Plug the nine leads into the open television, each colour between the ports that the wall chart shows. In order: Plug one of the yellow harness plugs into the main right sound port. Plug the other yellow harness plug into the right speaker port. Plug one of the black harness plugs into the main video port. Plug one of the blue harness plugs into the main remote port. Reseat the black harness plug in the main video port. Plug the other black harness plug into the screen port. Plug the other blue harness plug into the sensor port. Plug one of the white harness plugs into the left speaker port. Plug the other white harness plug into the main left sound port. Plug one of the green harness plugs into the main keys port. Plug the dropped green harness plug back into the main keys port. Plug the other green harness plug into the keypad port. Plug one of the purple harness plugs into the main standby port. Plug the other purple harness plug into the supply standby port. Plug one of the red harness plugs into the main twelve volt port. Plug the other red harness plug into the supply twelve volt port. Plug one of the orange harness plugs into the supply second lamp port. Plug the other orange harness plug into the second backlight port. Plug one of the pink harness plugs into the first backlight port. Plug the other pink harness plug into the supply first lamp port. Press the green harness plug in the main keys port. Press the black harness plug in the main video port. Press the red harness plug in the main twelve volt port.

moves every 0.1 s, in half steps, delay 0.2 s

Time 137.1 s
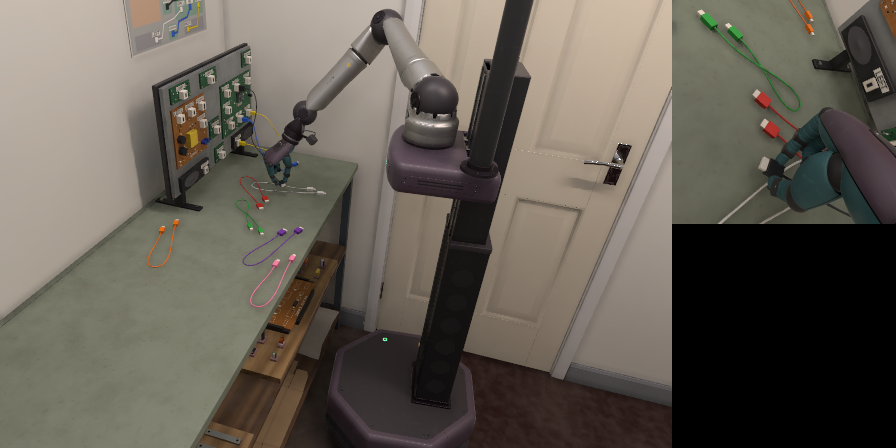C533 R468694612509599513416515447007t515530624i516558625m507545562r490542556l478542551e547578634

R525506536493454496500
R527510540491454498500
R526512544490454501500
R527514548488454502500
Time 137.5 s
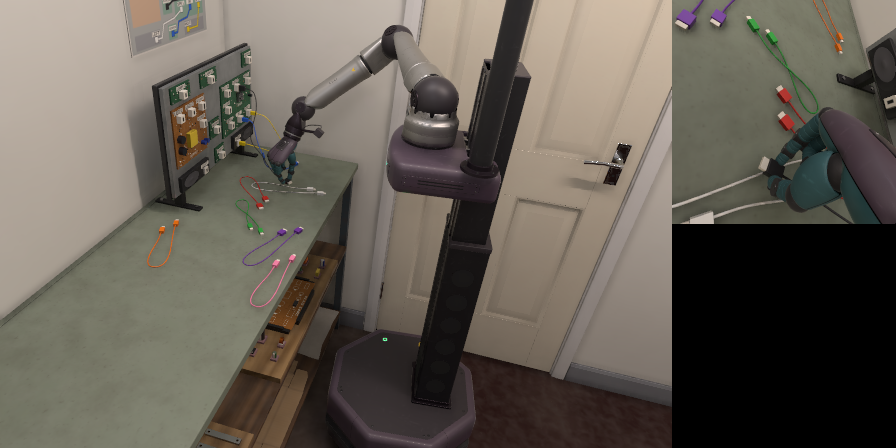C533 R472695617509599512433515427007t515530624i516558625m507545562r490542556l478542551e555589638

R526516551487456504500
R526518553485456505500
R528520552481458508500
R533520547482462510500
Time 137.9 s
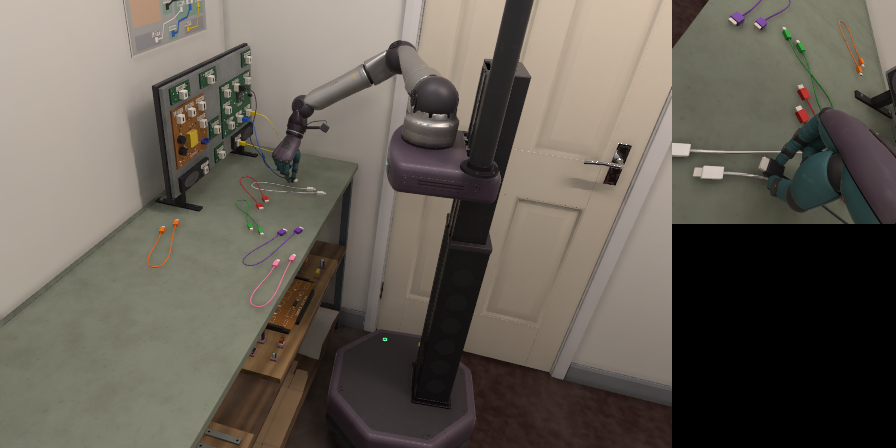C533 R476697625506600507454509412007t515530624i516558625m507545562r490542556l478542551e558600639

R537520539486470508500
R533522528490478507500
R521526515
R510524505t501507498i501495498
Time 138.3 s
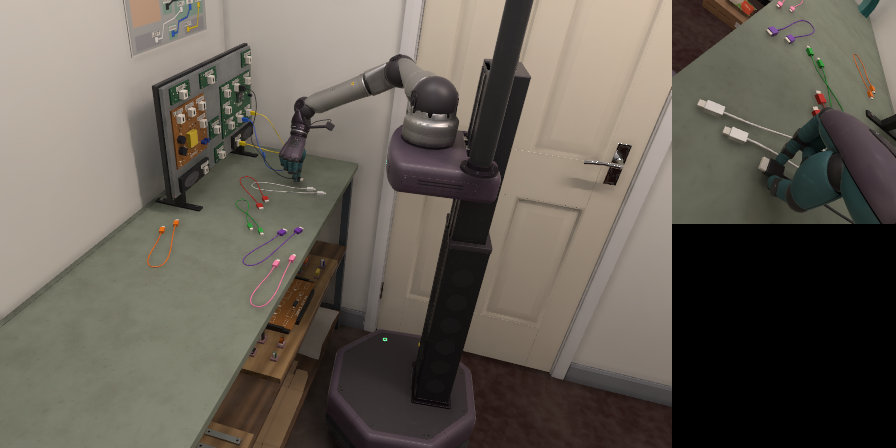C533 R480700632500600498473499404007t515530624i516558625m507545562r490542556l478542551e559609639

Rt500499500i500499500
Rt500498500i500502500
Rt500495500i500504500
Rt500491500i499510499m500500502r500499502l500499501
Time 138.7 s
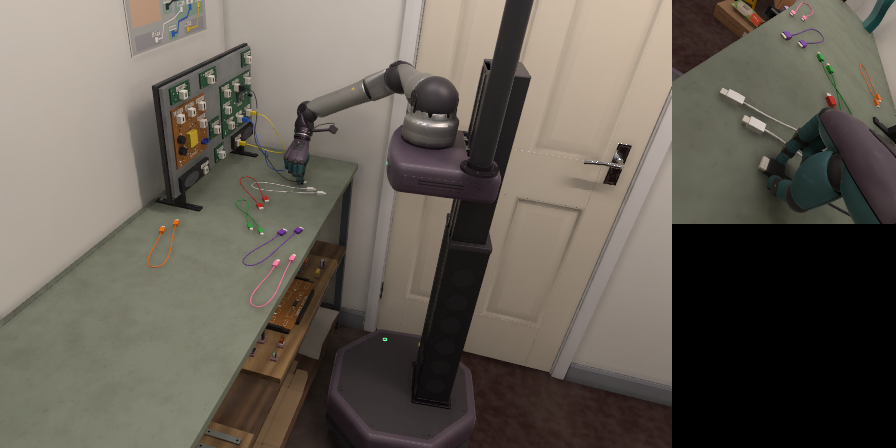C533 R482704634499600496476496403007t515530624i516560626m507545562r490542556l478542551e559611639

Rt500490500i499511499m500497504r500497503l501497503
Rt500489501i499507500m500497506r500498506l501498505
Rt500490501i500502500m500498508
Rt500491501r500500503l500500502
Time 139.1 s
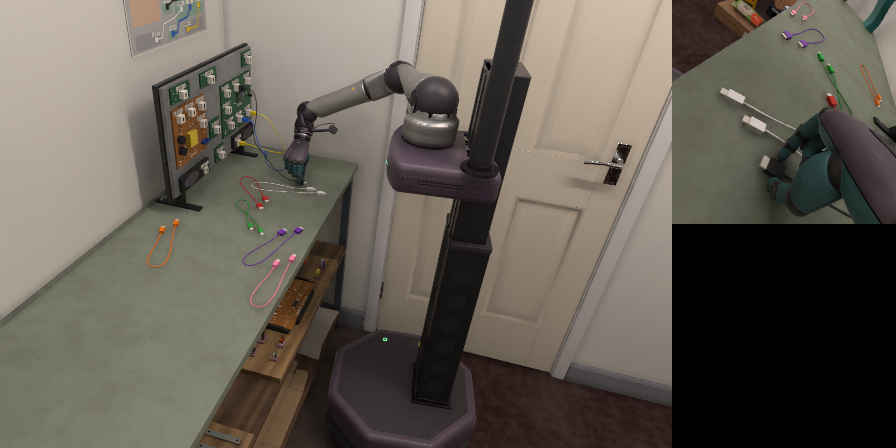C533 R482704633499600497476496403016t515526623i515570625m507544565r490540558l479540553e559611639

Rt500492501i500499500r500500502l500500503
Ri500499500m500500502r500500502
Rm500500502r500500502l500500503
Rt500494501r500500502
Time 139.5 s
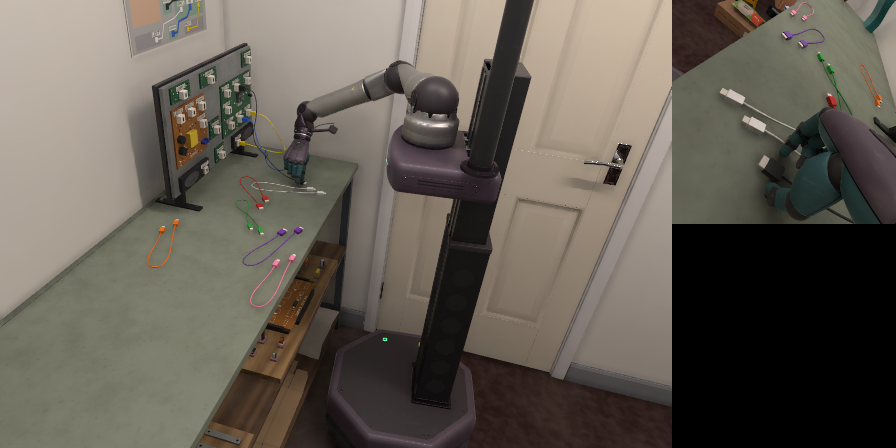C533 R482704633499600497476497403020t515521624i515570625m507543572r490540563l479539557e559611639

Rm500501502r500500502
Rt500495501
hold
Rt500496501
hold
R502500501t500497501
R502486499
R504472501502500499500t500497501
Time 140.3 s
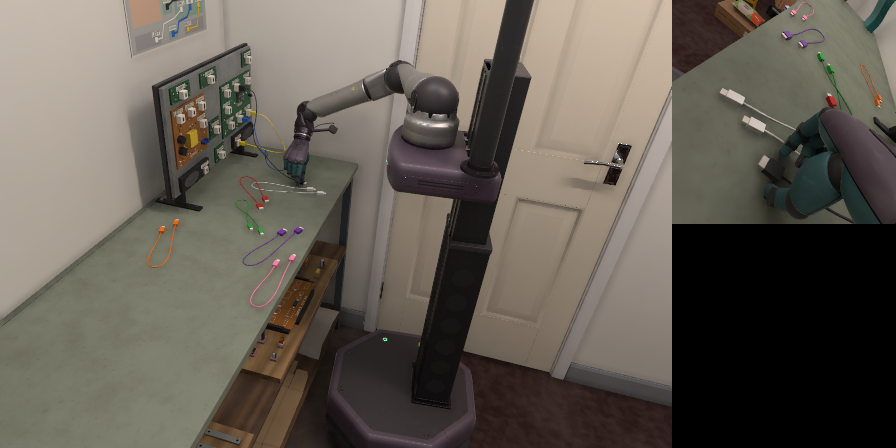C533 R482704634499600497476497403021t515521624i515570625m507543574r490540566l478539559e559611639

R507460502508498498500t500500501
R512456505516494497500t500505500
R520460511525490494500t500506499
R527464515536484494500
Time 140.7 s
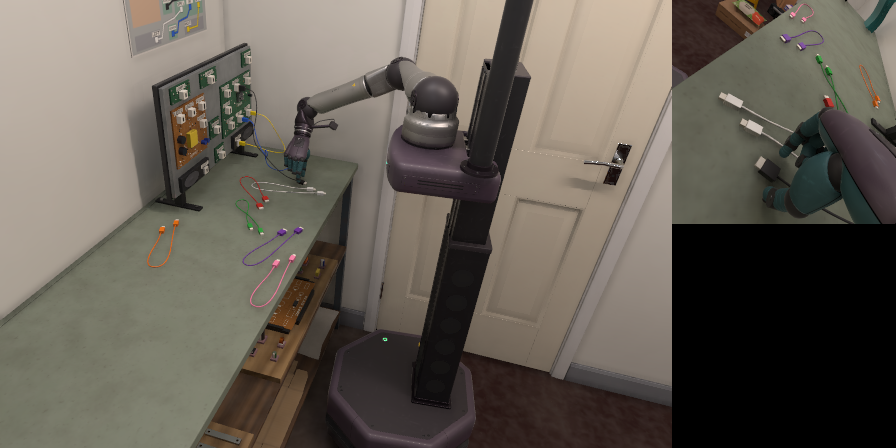C533 R483699634500600500477500403022t515519626i515570625m507543574r490540566l478539559e560606639

R532468516542480494500
R532472517544476495500
R532474516545474497500
R530476516543472498500
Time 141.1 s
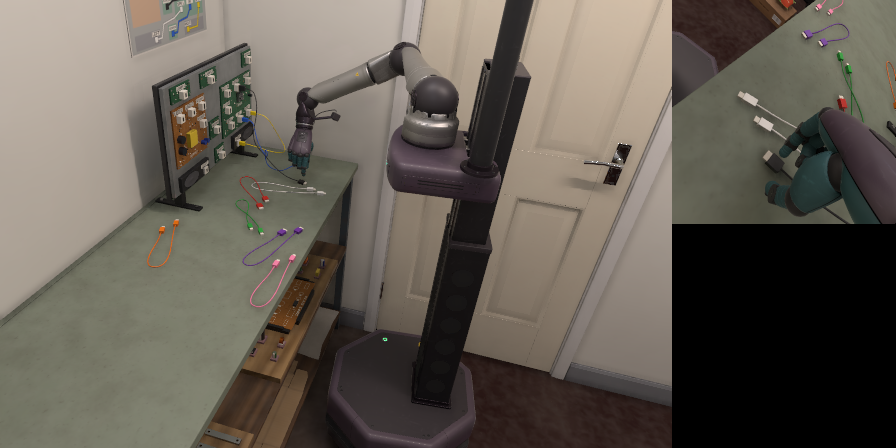C533 R487694638502598521487521403017t515524624i515570625m507543574r490540566l478539559e561594639

R529478514542470500500e505434490
R529480514540470503500
R529482512539468503500
R529482512537466504500
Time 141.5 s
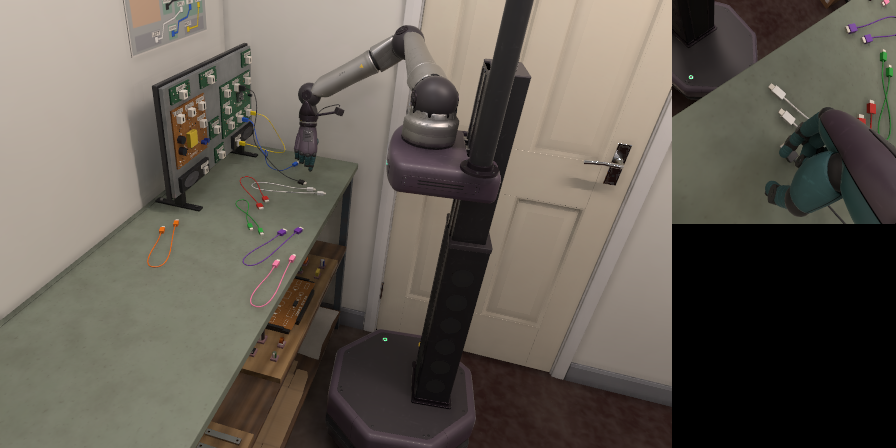C533 R492690642497590544503544410017t515524624i515570625m507543574r490540566l478539559e561583638

R526484511537464506500
R527486513535462506500
R524486512533460507500
R524488512531460505500
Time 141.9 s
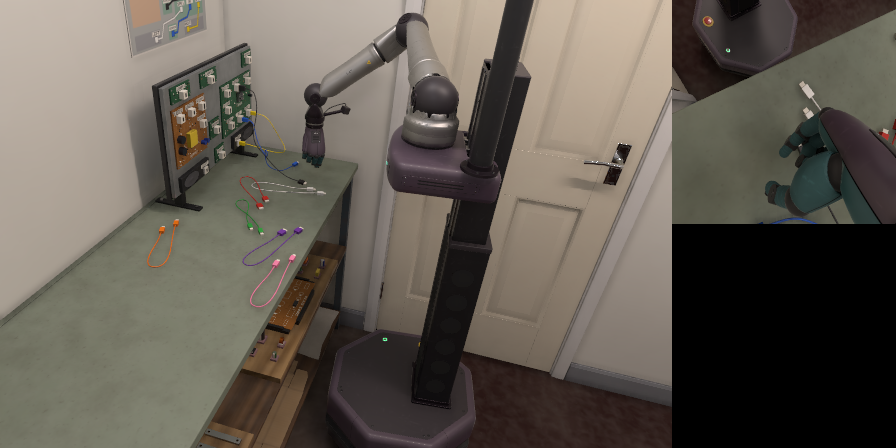C533 R495687645485579560518562423017t515524624i515570625m507543574r490540566l478539559e562573635

R524488510529458506500
R522490510527458507500
R522490510523456508500e524474491
R522492510523456508500e529480493
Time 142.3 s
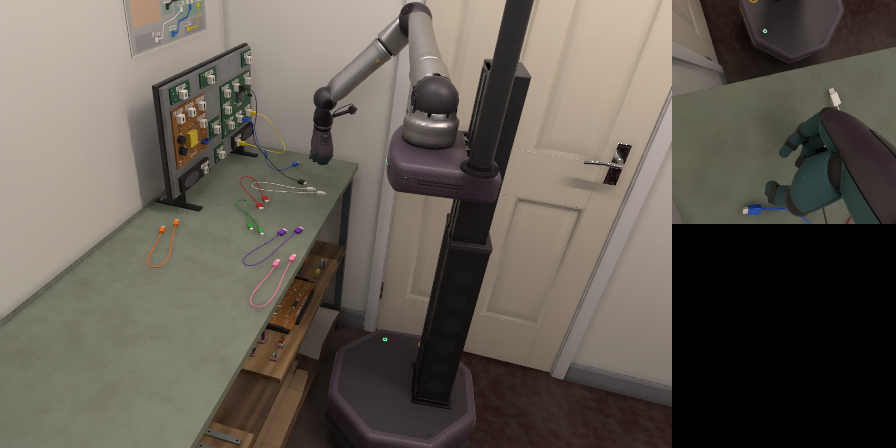C533 R498685647468567567531574441017t515524624i515570625m507543574r490540566l478539559e563566633

R519490509521454508500e536486495
R519492509521452506500
R517492507518452505500
R515494508516452506500
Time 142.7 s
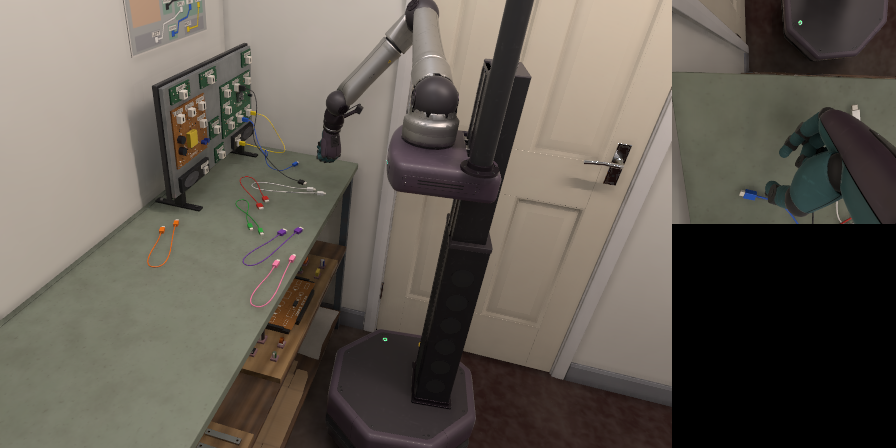C533 R500683649448557564541582460017t515524624i515570625m507543574r490540566l478539559e568564632

R513494509514452504500
R513494509514450504500
R511494509511450503500
R511496507511450501500
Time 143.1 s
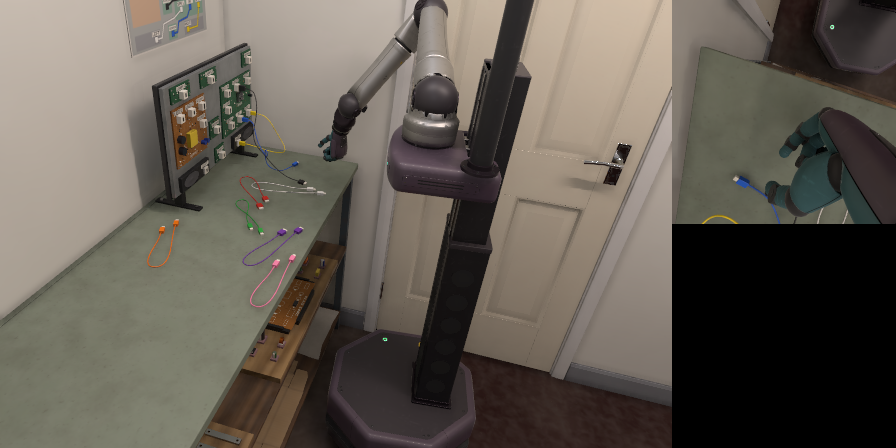C533 R502682650431551552547586479017t515524624i515570625m507543574r490540566l478539559e574562631

R509496508508450500500
R506496507508450498500
R504494507508448498500
R502496506505448496500
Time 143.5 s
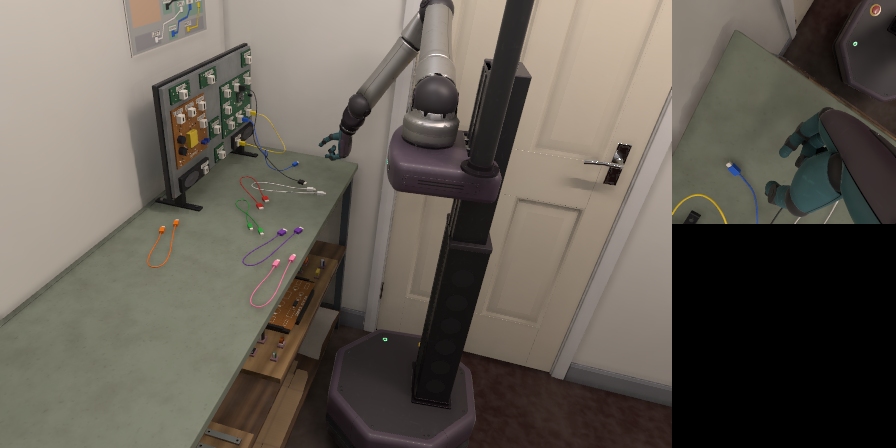C533 R503682651419548533550586497017t515524624i515570625m507543574r490540566l478539559e576559629

R502496506505450494500
R499496504504450493500
R499496504503450491500
R497496503503450489500
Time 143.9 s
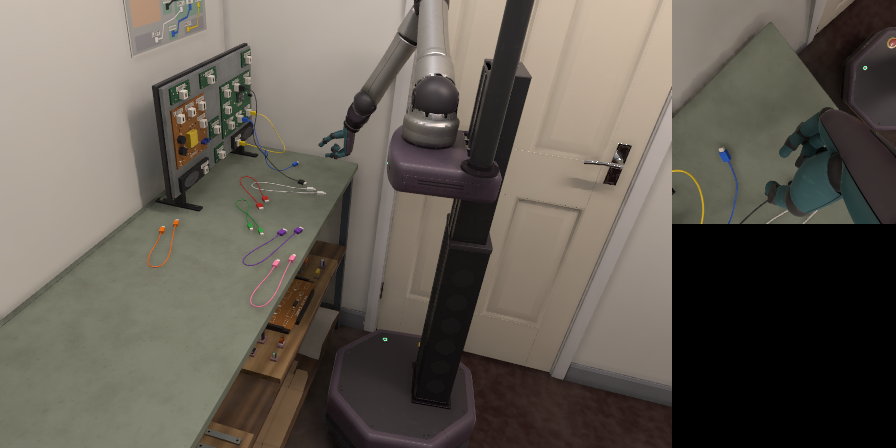C533 R503682651414550511551585514017t515524624i515570625m507543574r490540566l478539559e569553626

R497496503502450487500
R494498500502450485500
R494498500501452483500
R491500498501452481500
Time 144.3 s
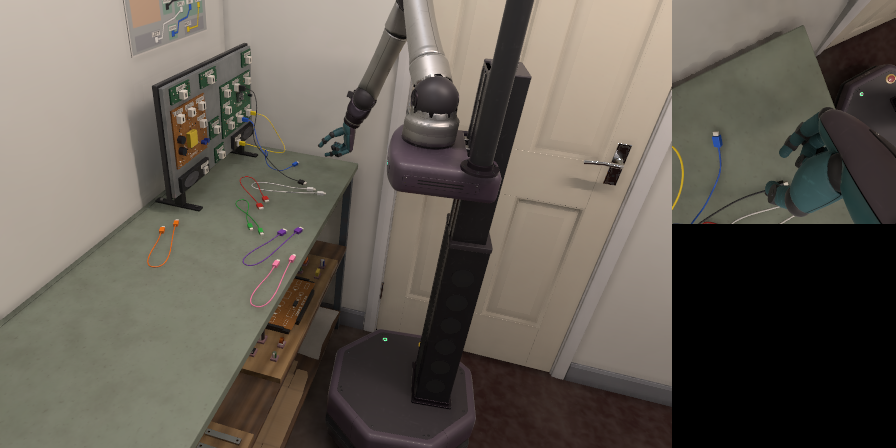C533 R502681651418555487550581530017t515524624i515570625m507543574r490540566l478539559e555549622

R489498499502454479500
R487500498502454479500
R486500494503454476500
R483502493503456474500
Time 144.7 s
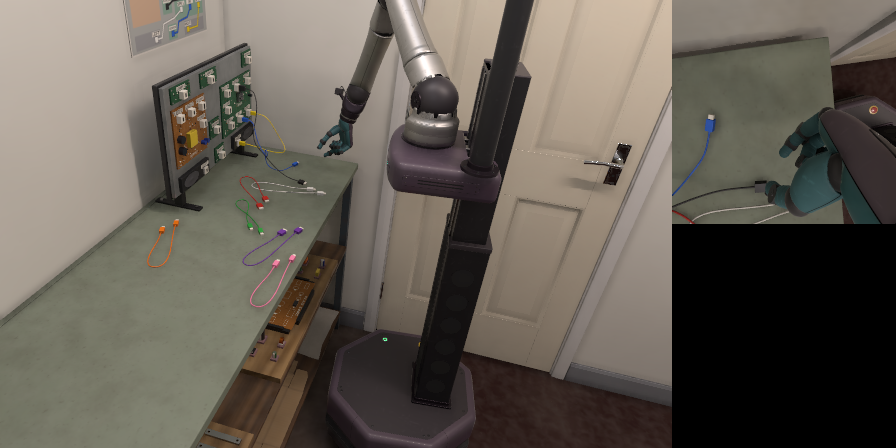C533 R501682650430564467549576544017t515524624i515570625m507543574r490540566l478539559e542549618

R483502493502456472500
R481502491504458472500
R480502489503458470500
R480504487505460469500
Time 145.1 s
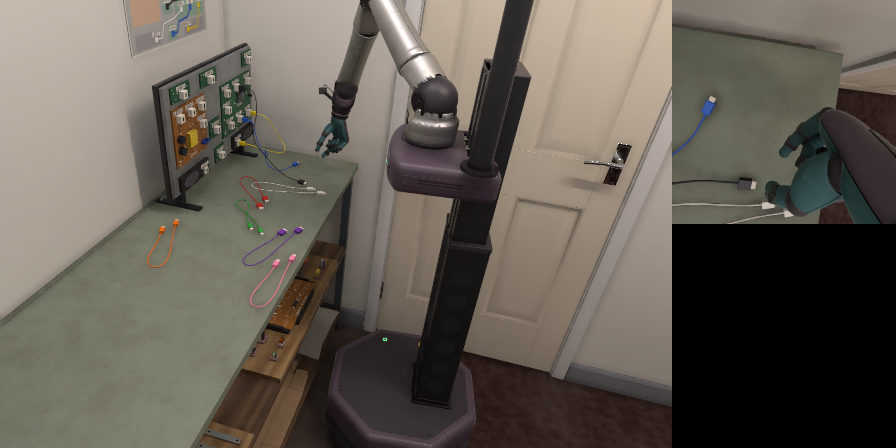C533 R499683649451573453547568556017t515524624i515570625m507543574r490540566l478539559e529550613

R479504485507462467500
R476506484509462466500
R474506483508464464500
R473508481510464464500
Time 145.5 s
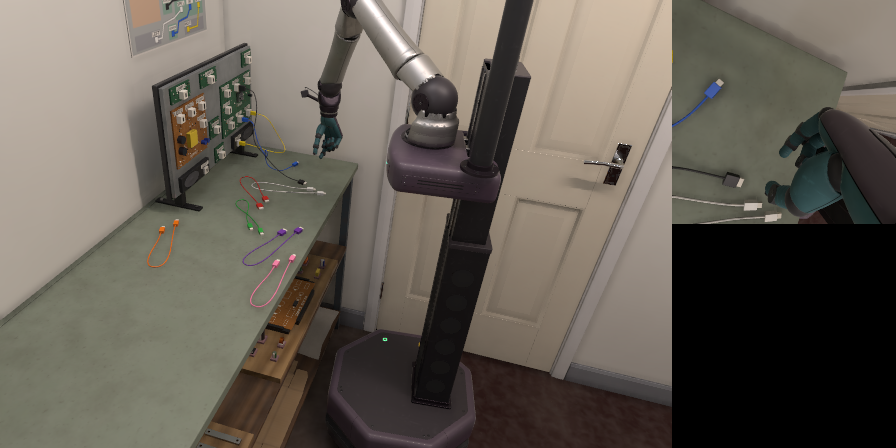C533 R496684647476581447545558568017t515524624i515570625m507543574r490540566l478539559e516554605

R473508481511466461500
R471510479514468462500
R470510478516470462500
R470512476516472462500
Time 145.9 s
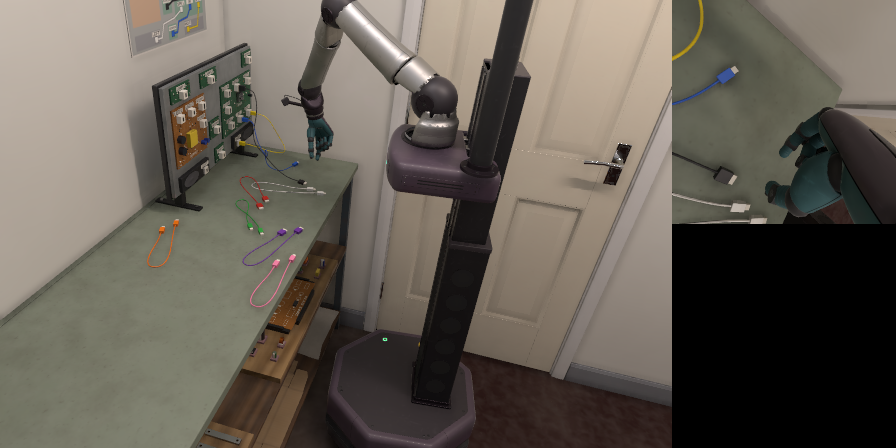C533 R493686644503587450541544580017t515524624i515570625m507543574r490540566l478539559e504559595

R469514474517474459500
R469516472519474459500
R466518470523476460500
R466518470523478460500
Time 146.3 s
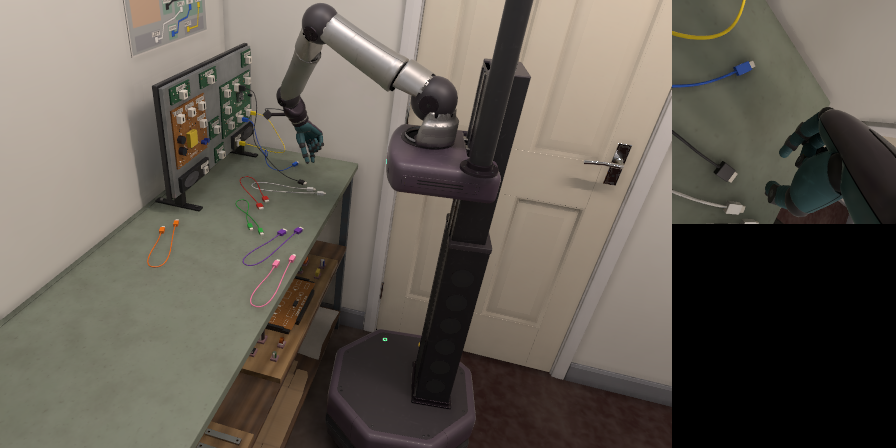C533 R489688641530587460536528589017t515524624i515570625m507543574r490540566l478539559e493569582

R466520469526480461500
R466522469526480461500
R471524471524484468500
R477524478520488475500
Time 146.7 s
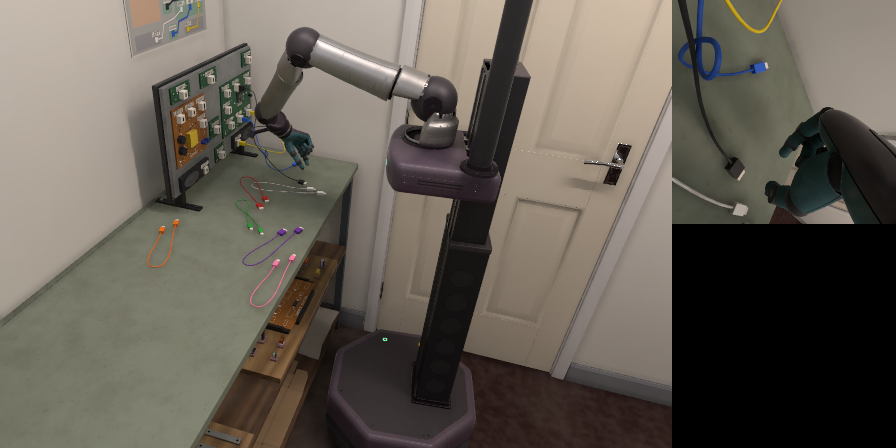C533 R484691636552582477529508595017t515524624i515570625m507543574r490540566l478539559e485582569

R486518488514494485500
R494510493508496491500
hold
hold
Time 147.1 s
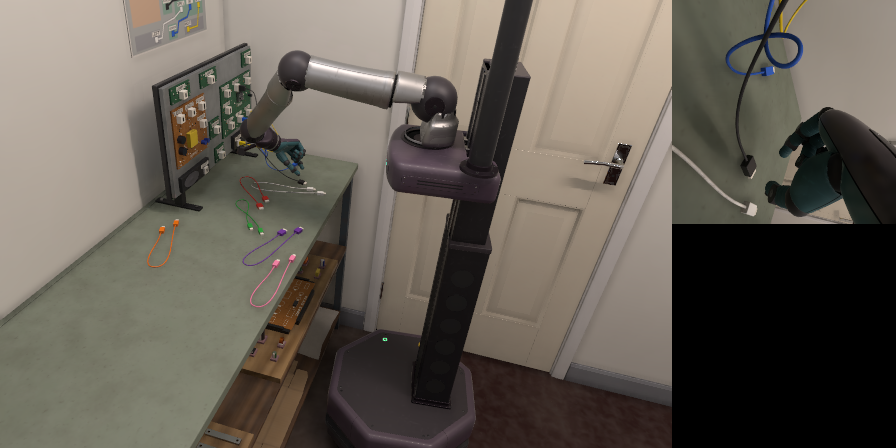C533 R481694634563577487524496597017t515524624i515570625m507543574r490540566l478539559e482592562

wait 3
R502500501
hold
hold
R501514504496508495500
R504528505495516489500
R505542509493522483500
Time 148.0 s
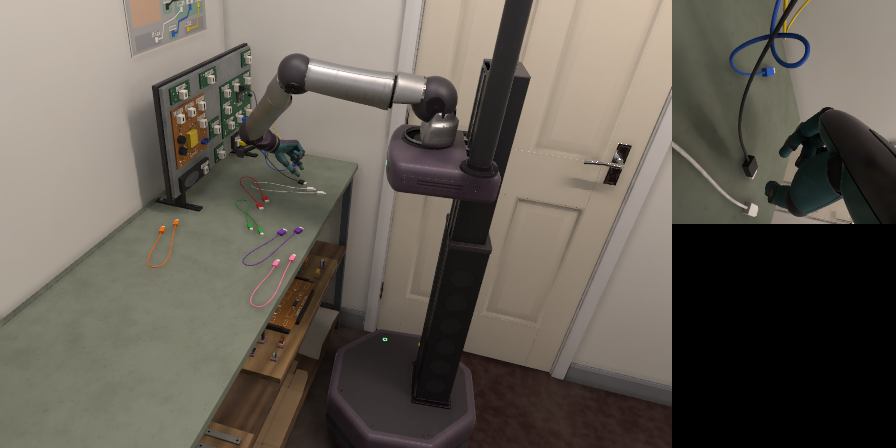C533 R481695634563576488524496597017t515524624i515570625m507543574r490540566l478539559e482593563

R504546507493524483500
R504544505494518487500
R502538501t500504500i500496500
R502526499
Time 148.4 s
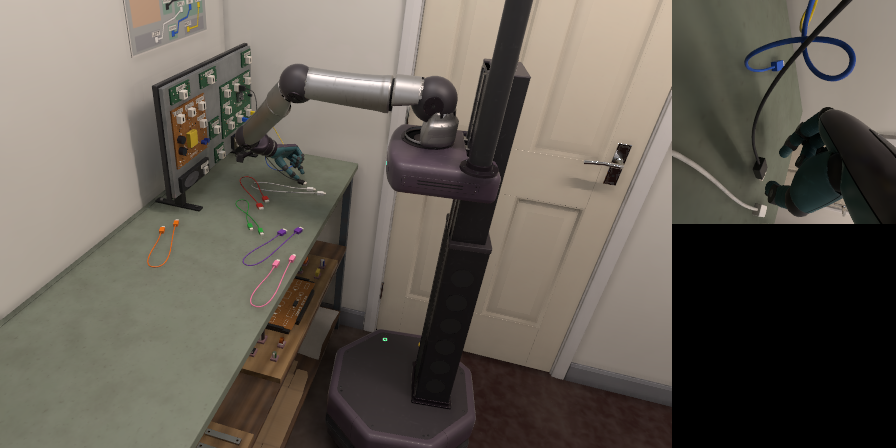C533 R481701635567570478535497594017t515524624i515570625m507543574r490540566l478539559e484605572

R502514499t500504500i500496500
Rt500504500i500495500
Rt501505500
Ri500495500
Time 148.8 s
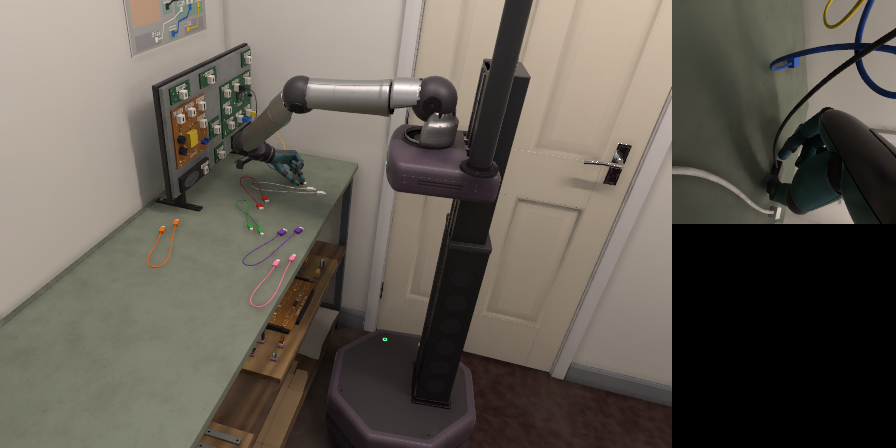C533 R481705635568569475537497593012t514527624i515566625m507543574r490540566l478539559e484609574

Rt502505500i501495500
Rt502505500i501495500
Rt502506500i501494500
R504494499t502504499i501495499
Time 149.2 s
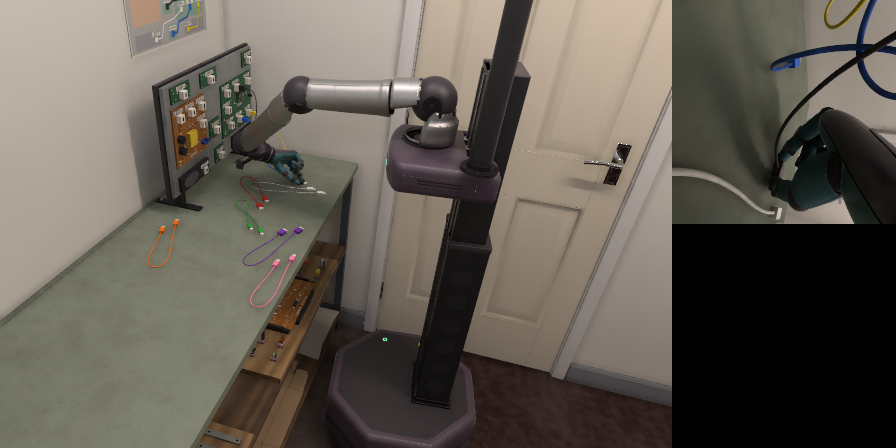C533 R481705635568569475537497593007t513531625i515562626m507543574r490540566l478539559e485609574

R503486497t502508497i501491497m500500498r500501498l501500499
R504472499t502513496i502487495m500500497r500500497l501500497
R502460499t501509497i501491497
R502466499t501506498i501495498m500500497r500500497
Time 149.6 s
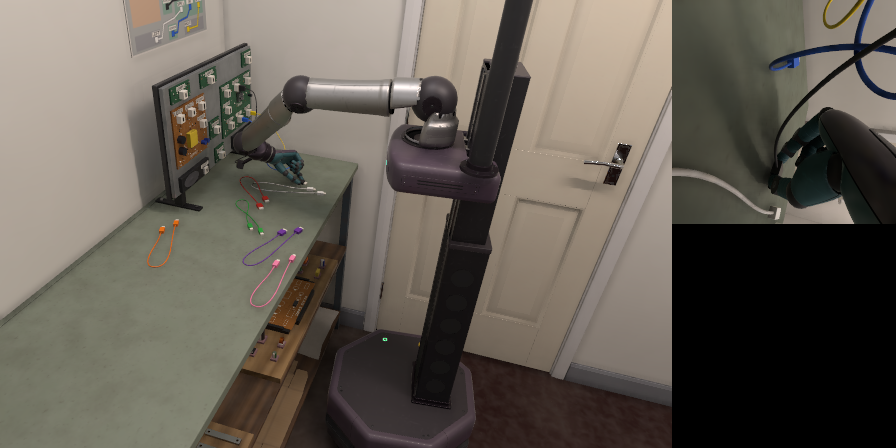C533 R481704635568569475537497593005t514532625i515560626m507543573r490540565l479539559e484607573

R502478499m500500497r500500497l500500498
Rm500500497l500501498
Rt500506499m500500497r500501498
hold
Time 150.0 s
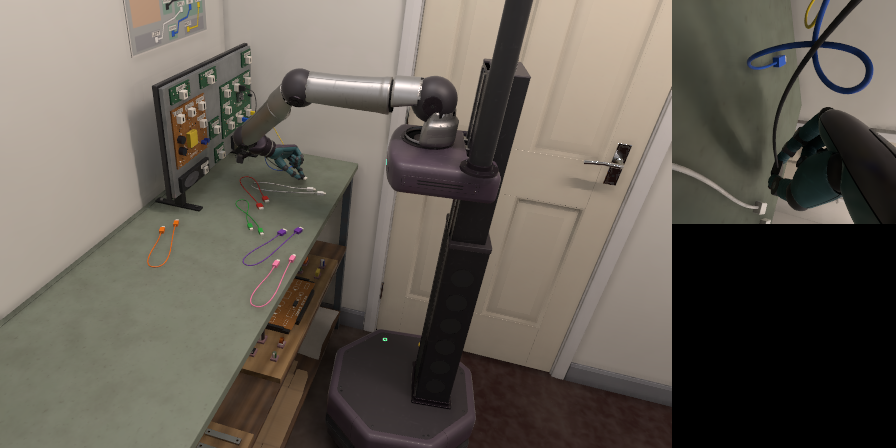C533 R481699635568569475537497593005t514532624i516561625m507544570r490540561l479539556e484604572

hold
R502480491502504506500t501510497i501491497m500500498r499501499l500501499
R505462482503510511500t502513496i502488496m500500497r499501498l500501498
R511446467506520519500
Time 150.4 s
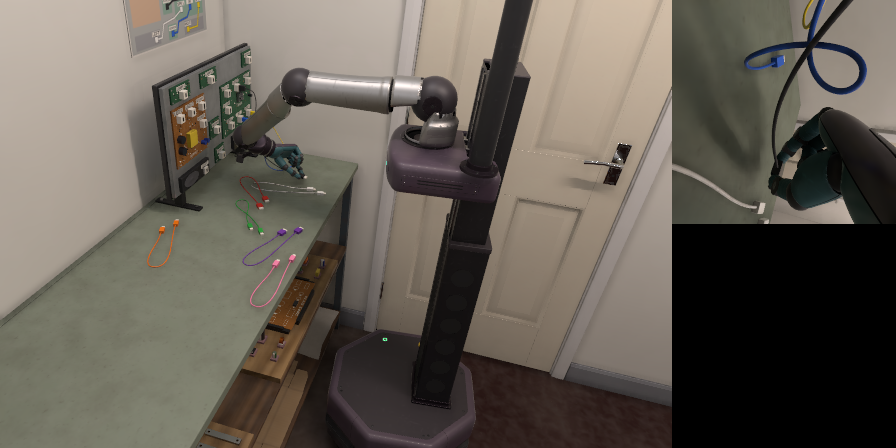C533 R481699635568569475537497593006t514531625i516560625m507544567r490541560l479540554e484603572

R523444458508528527500m500501498r500501498l500501498
R528446454510534533500t501512496m500501498r500501498
R527448452510536534500t501514496i502487496
R524452453510536534500t501516495i502484495l500500499
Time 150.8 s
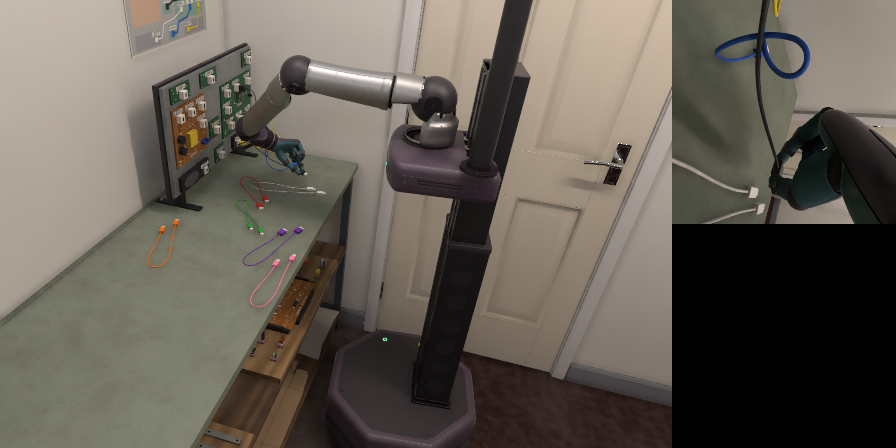C533 R482691630557577471547499588005t514532624i516560625m507544564r490542558l478542552e483588568

R520454454508536535500t503519494i503481493r500501499
R517458457508536535500t503521492i503479491
R513462461508538535500t504524491i504477490
R508464462508536535500t504526489i505475488
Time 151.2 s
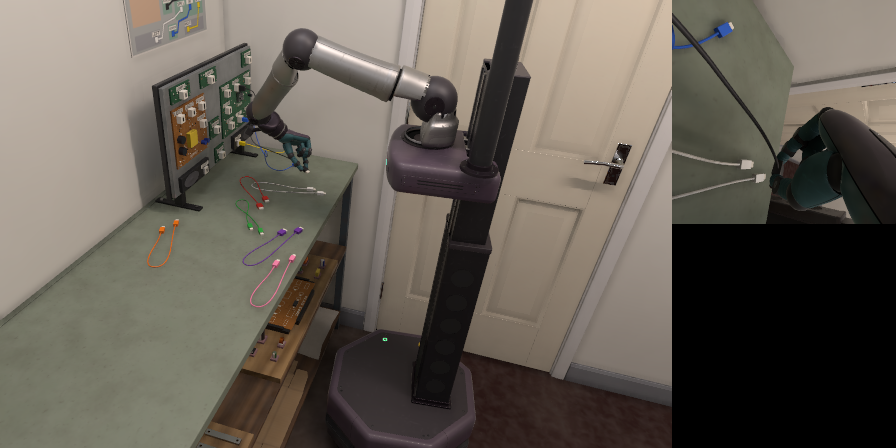C533 R485684622534588466564505577004t513533624i516560625m507545563r490543556l478542551e487572563

R504466463508536535500t503519493i503482493
R500468466510536534500t502512496i502489496m500501499
R497470470510538534500t502513496i502487496
R492470473508538535500t503512497i502489497
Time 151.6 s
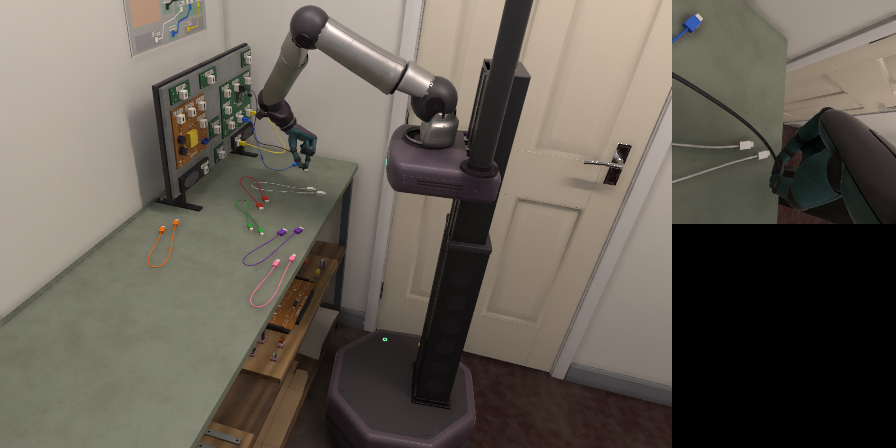C533 R485679616509594466576515563004t513533624i516560625m507545563r490543556l478542551e492560560

R489472476508536535500i502488496
R485474479508536535500
R484476480510536534500
R480476483508536535500
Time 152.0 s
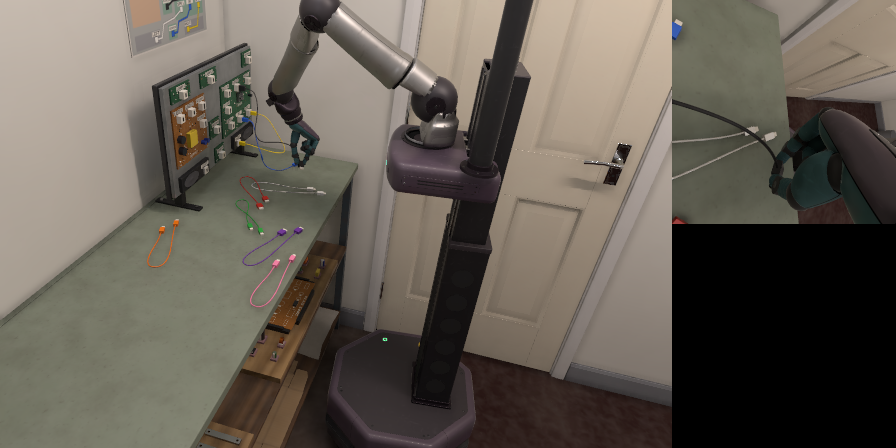C533 R482674612484595472583528548006t514532624i516560625m507546562r490543556l478542551e497550558

R476478484508536535500
R474478489508536535500
R472480490510536534500
R469480493510536534500
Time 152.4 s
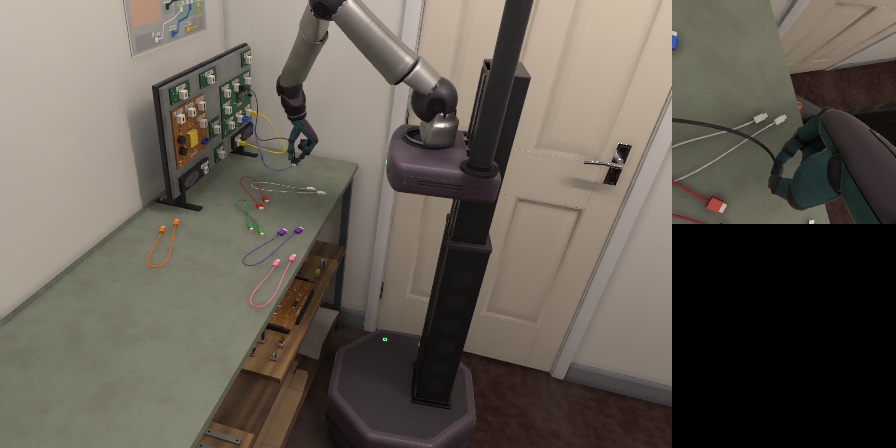C533 R478671609461591483585542532006t514532624i516560625m507546562r490543556l478542551e502544556

R467482495510536534500
R466482498508536535500
R465484500509536537500
R461486503509536537500
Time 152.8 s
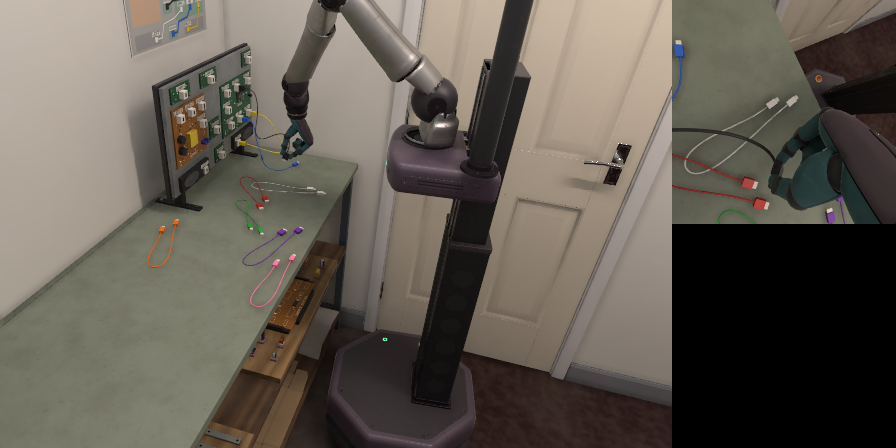C533 R471668609443582498580557518006t514532624i516560625m507546562r490543556l478542551e506539554

R460486506511536536500
R458486506510536534500
R457488509510536534500t501513496
R457490511508536535500
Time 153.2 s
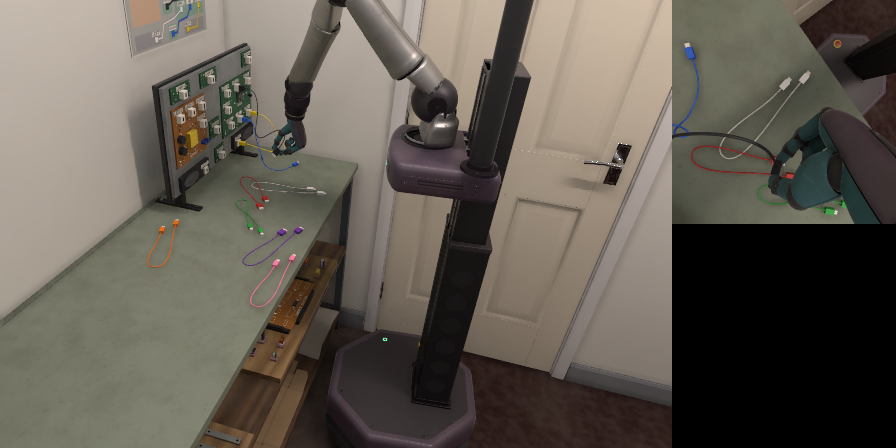C533 R464665610429568515570571507006t514532624i516560625m507546562r490543556l478542551e508537555

R456492513508536535500
R455492516511536536500t502516495i502486495
R453492516511536536500t502518494i503483494
R451494517510536534500t502515495i502486495e503510574
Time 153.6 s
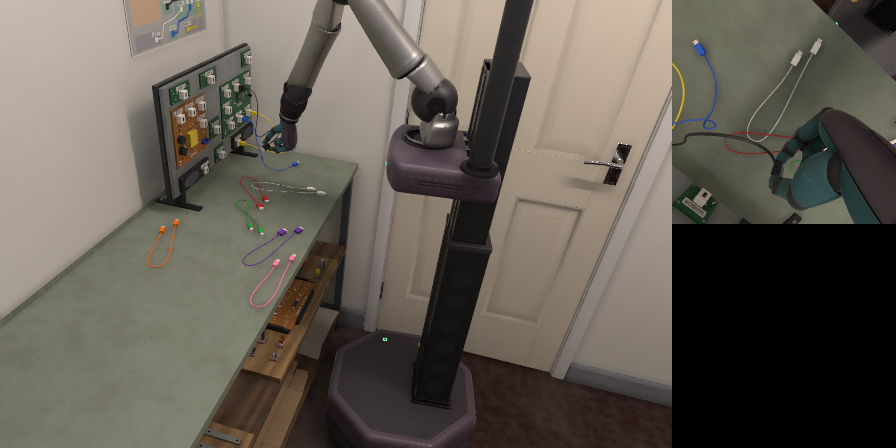C533 R456663612422553534555583498006t514532624i516560625m507546562r490543556l478542551e509537559

R449496519508536535500t503518494i503484494e495520568
R445498519508536535500t502516495i502485495e485530555
R443498519509536537500t502514496i502487496e478538544
R442500522511536536500t502512496i501489496
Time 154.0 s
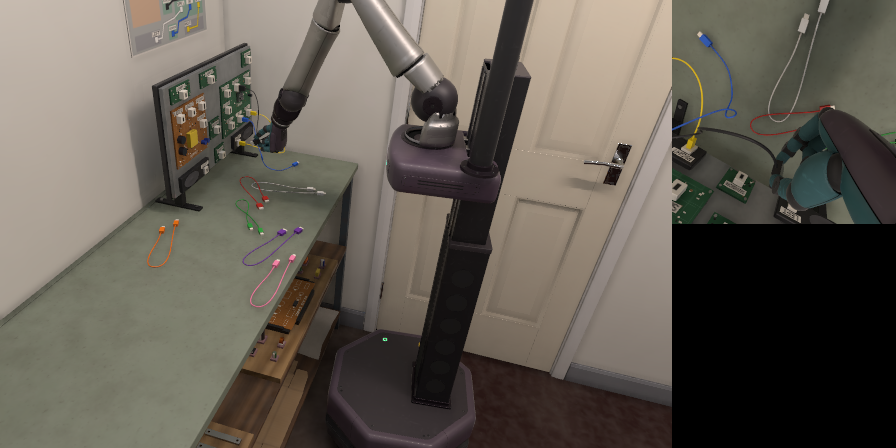C533 R448662616422535552537593494005t514533624i516560625m507546562r490543556l478542551e509539570

R440502524511536536500t502515495i502486495
R435506526511536536500t503517494i503483493
R430506525508534535500t503520493i503480492
R427502522508526527500t503523492i504478491
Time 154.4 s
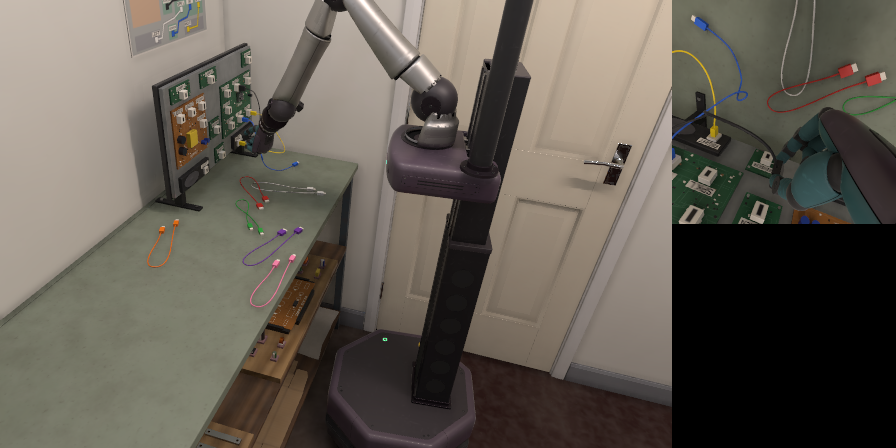C533 R438661620430517569517598494005t513533624i516560625m507546562r490543556l478542551e503547574

R429494515505516517500t504525490i505476490
R448492509503508510500t503518494i503483494
Rt502512496i502489496
hold
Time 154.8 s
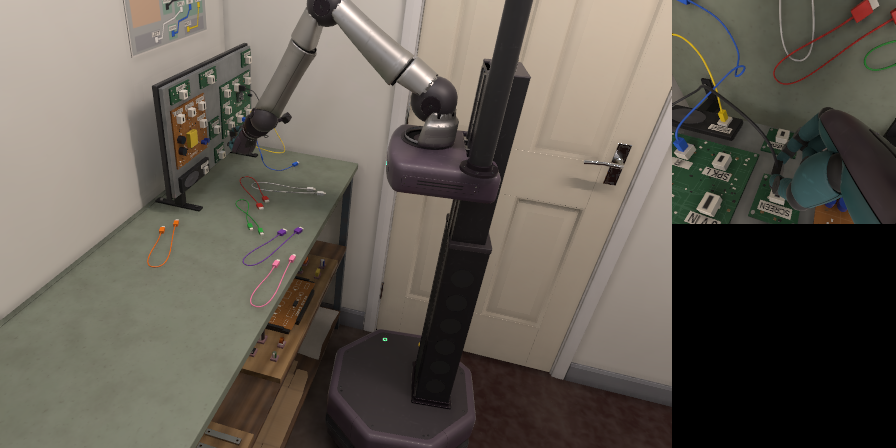C533 R427661624439504579502600496005t513533624i515560625m507546562r490543556l478542551e497554574

hold
hold
hold
R498498501495500504500
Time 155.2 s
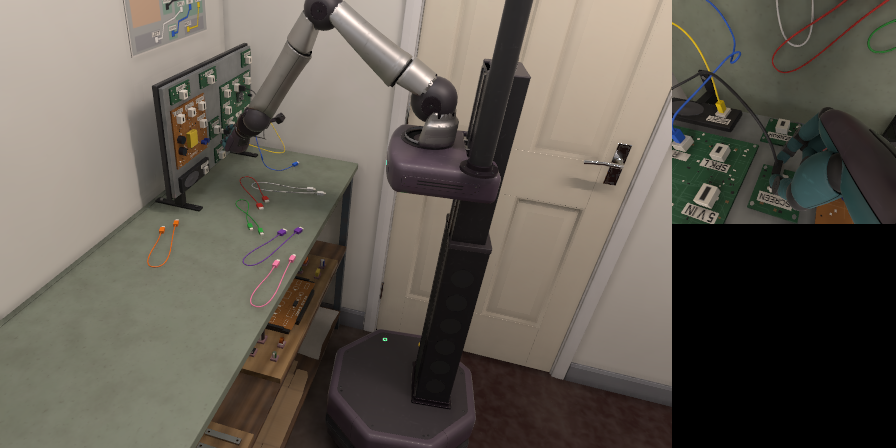C533 R425660624439503580500600496005t513533624i516560625m507546562r490543556l478542551e497555574

R495496504492502507500
R491496505492502507500
R491498505
R492498502
R494498502
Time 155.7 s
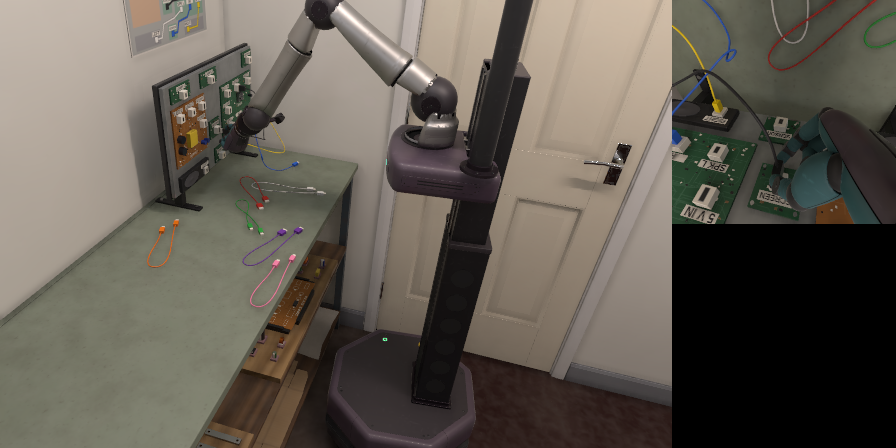C533 R423660625440504580498600493005t513533624i516560625m507546562r490543556l478542551e498555575

R492496502499500498500
R491496505501500496500
R489496505503498495500t502513496i502487496
R489496505503498495500t502516495i502484495
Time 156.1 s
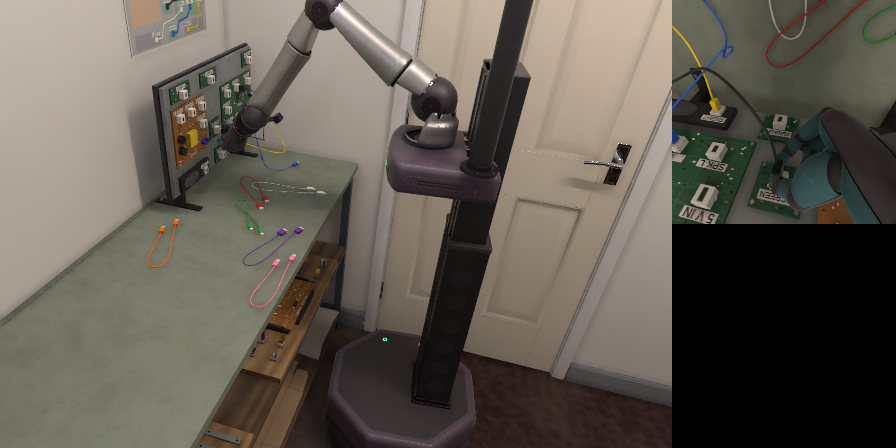C533 R422660625440505580498600492005t514533624i516560625m507546562r490543556l478542551e497555575

R487496506503498495500t502519494i503482494
R485496506503500495500t501522492i503480492
R485496506t501524491i504478491
Rt501527489i504475489
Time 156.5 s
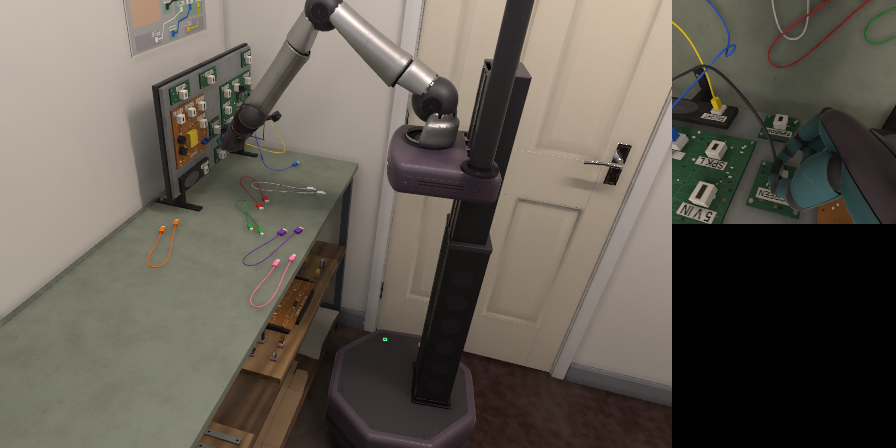C533 R422660625440506580501600493005t516532624i516560625m507546562r490543556l478542551e497556574

R488496508500498500500
R490498507t501526490
hold
hold
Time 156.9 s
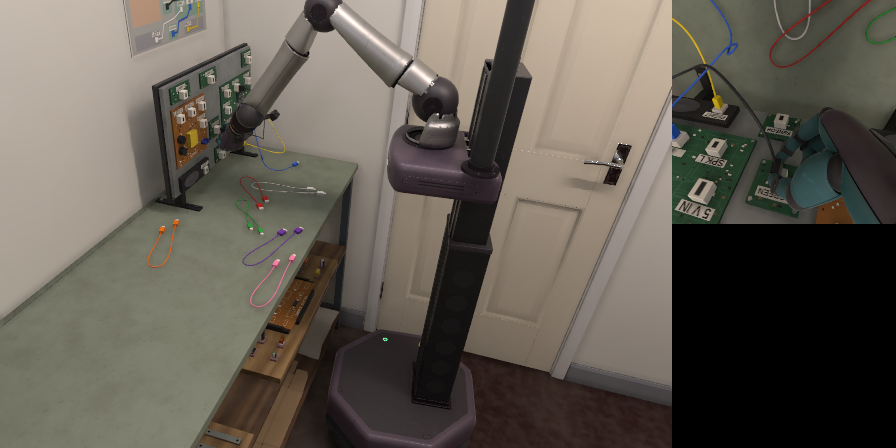C533 R421660625440506580502600494004t516533624i519559625m507546562r490543556l478542551e496556574

R490500503499504504500
R488500502498510509500
R487500500
R486500502
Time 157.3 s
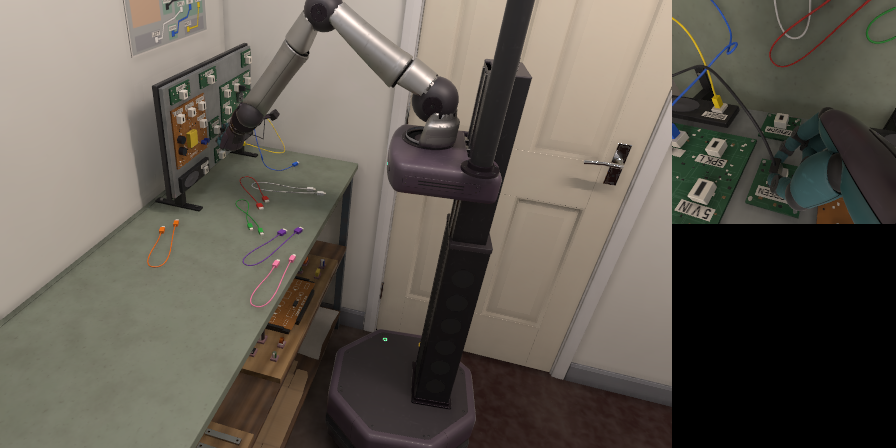C533 R421660625441506581501600494005t516533624i519559625m507546562r490543556l478542551e496556574

R487498504
R487498506499500502500
R487498506
R490498507500500500500
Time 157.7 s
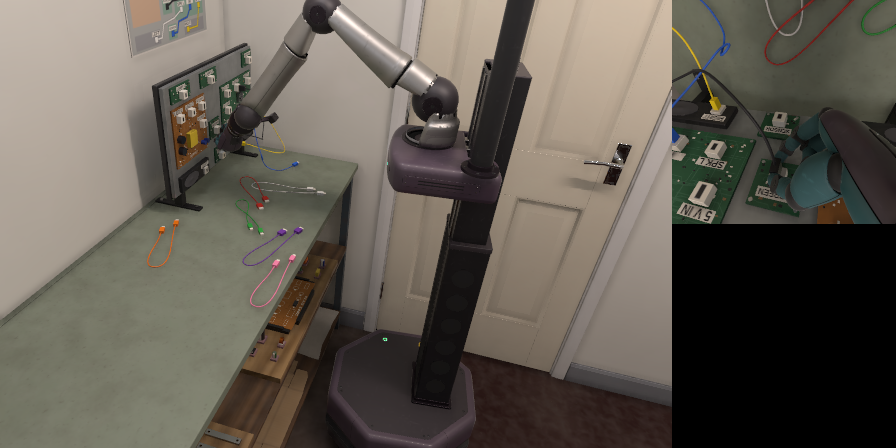C533 R420660625444505583498600493005t516533624i519559625m507546562r490543556l478542551e496557574

hold
R491498505
hold
hold
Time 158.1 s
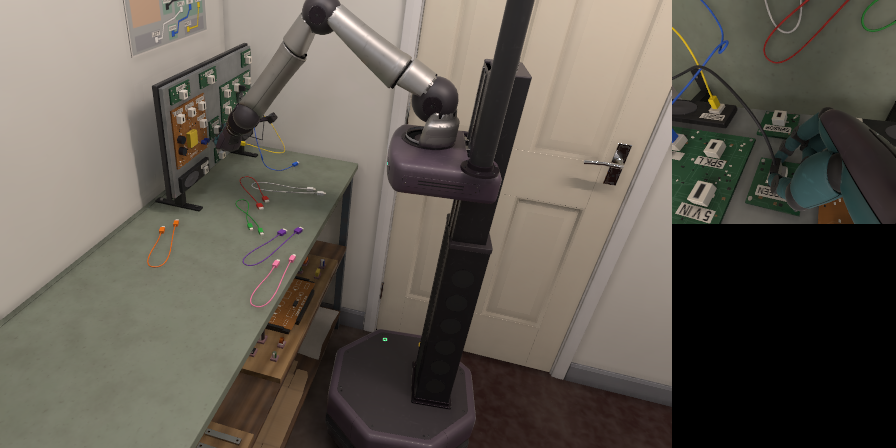C533 R419660625444505583498600493005t516533624i519559625m507546562r490543556l478542551e495558574

R499498502
R502500501
R504500501
Rt502520493i501480492
R501498502t501507498i500494498
